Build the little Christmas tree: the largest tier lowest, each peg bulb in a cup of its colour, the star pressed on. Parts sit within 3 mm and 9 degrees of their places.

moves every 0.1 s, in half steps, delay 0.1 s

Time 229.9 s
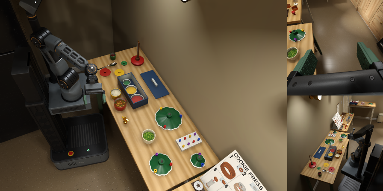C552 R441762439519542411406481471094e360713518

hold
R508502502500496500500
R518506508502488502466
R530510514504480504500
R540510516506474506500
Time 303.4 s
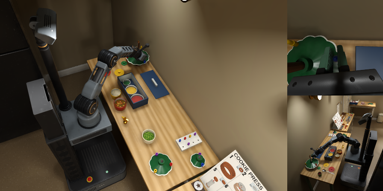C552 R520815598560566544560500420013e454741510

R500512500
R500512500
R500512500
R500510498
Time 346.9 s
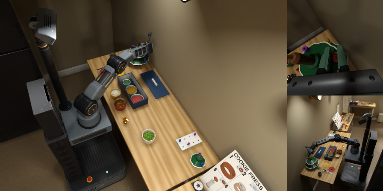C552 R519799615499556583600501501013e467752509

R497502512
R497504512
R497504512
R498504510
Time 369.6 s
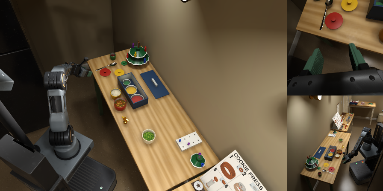C552 R413805539545570555576501436060e394722442

R499502501 B473501466
B483501478
R499500501
R497500503500498500500
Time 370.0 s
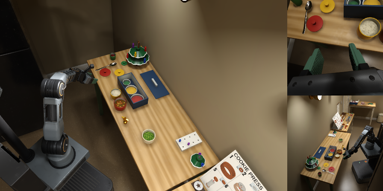C552 R423805525551570550569501428060e394722431

hold
hold
hold
hold
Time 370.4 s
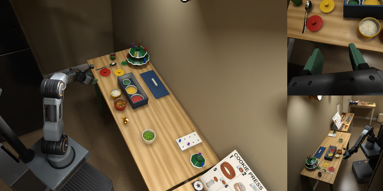C552 R423805525551570550570501428060e394722431

B501500499
B507500491
B517500478
B530499460
R506502502 B541498444
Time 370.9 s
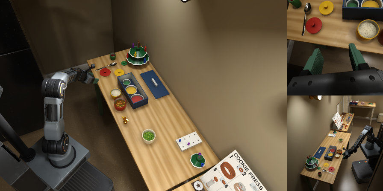C552 R427805526552570549568501427060e397722433

B550497433
R506502499 B556496427
B559495422
B559495422
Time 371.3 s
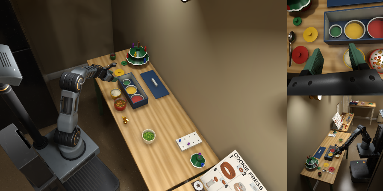C552 R466805531560570539554501416060e419722445

B558495426
B554496434
B548497442
R498498499 B538497454
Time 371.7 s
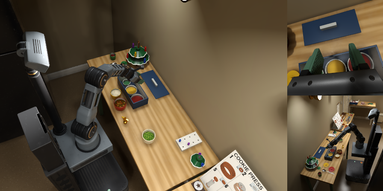C552 R514805528567570525535501406060e449722454

B527498466
B515499483
R493498503
hold
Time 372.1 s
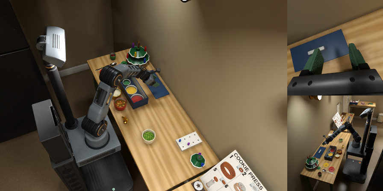C552 R537805523569570518525501403060e465722456

hold
hold
hold
hold
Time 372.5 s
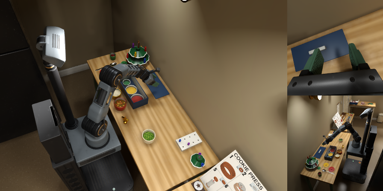C552 R536805524569570518525501403060e464722456

R519502480498508500500 B500500500
R538506457498516502500
R555510437496522501500
R562512424496528501500
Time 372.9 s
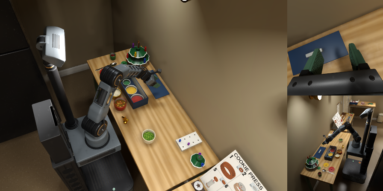C552 R540806520570570514520500402060e466722456

R566512415496530501500
R570512409496532501500
R568512407496532501500
R566512406496532501500
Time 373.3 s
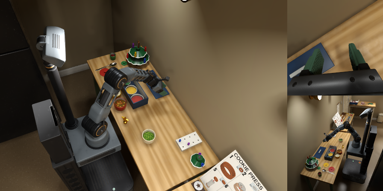C552 R553808502570571497499497400060e472723453

R563510403496532501500
R559512403496532501500
R557512402496532501500
R557512400496534501500
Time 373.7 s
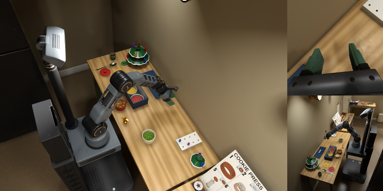C552 R567811483567572480477494403060e480726450

R555510400498534502500
R552510399498532500500
R548510396498532500500
R546512398498532500500
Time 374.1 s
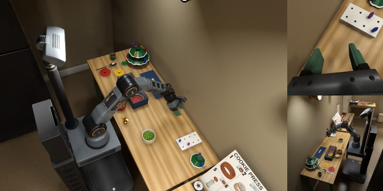C552 R578813461559572463454492411060e488730446

R546512396498532500500
R544512395498530498500
R540512394498532498500
R538512396500532498500
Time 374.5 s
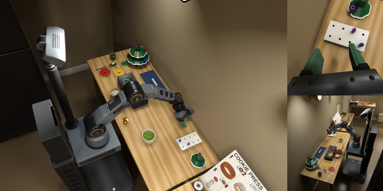C552 R588816440549571450435492424060e496735440

R538512394500532498500
R536512393499530496500
R534512395499530494500
R534512395501530494500
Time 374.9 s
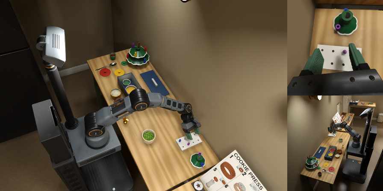C552 R596818418538571440420493441060e504743432

R532512396501530494500
R528512402502528492500
R523510417500524492500
R516508436499518494500
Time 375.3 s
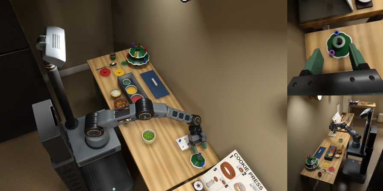C552 R602821396527570434409497459060e511753424

R510504463501510496500
hold
hold
hold
